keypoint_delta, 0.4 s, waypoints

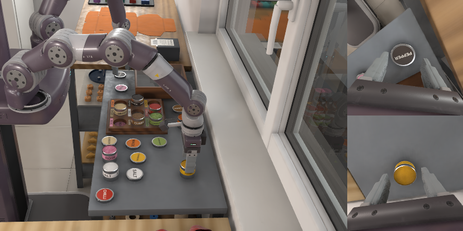R 100 835 1000, -1 100 1, -9 -1 100, 68. L -189 858 1666, 0 100 0, 64 0 77, 70. Base. Camera 893, 3 55 83, 100 -6 0

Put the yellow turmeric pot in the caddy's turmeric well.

R499520499501501501501501501 L500500500 B500500500
